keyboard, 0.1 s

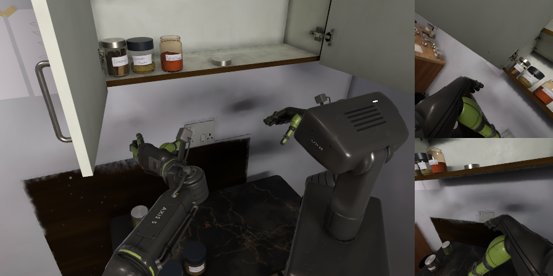R 234 478 848, -71 69 -10, -31 -19 93, 96, tips 15 -12 123, 21 106 124, 4 106 125, -13 107 122, -28 104 102. L -128 391 645, 5 16 99, 100 4 -6, 96, tips 15 12 123, 21 -106 124, 4 -106 125, -13 -107 122, -28 -104 102. Camera 1000, 0 51 86, 100 0 0

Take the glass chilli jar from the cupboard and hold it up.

R> a17 r20 k1 e1 j2 L> f2 w20 i2 l1
